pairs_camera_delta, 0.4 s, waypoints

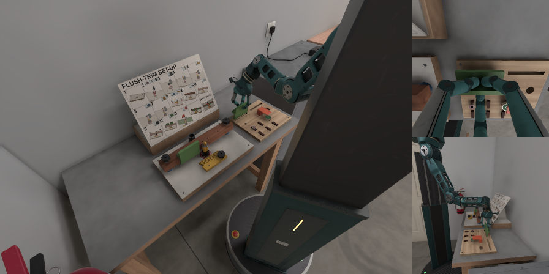R 195 -172 1034, 4 69 72, 99 -15 8, 9, tips 0 -12 150, 10 6 152, -14 8 153. Base. Camera 709, -5 -69 -72

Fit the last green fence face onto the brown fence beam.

position x=-54 y=-29 z=-130 rotation rx=-1.0 ry=+0.8 rz=-0.7 grip=-9 thumb thumb_x=+0 thumb_y=+10 thumb_z=-5 index index_x=-18 index_y=-10 index_z=-12 middle middle_x=+20 middle_y=-11 middle_z=-13 | base forward=+0 left=+0 turn_left=+0.0
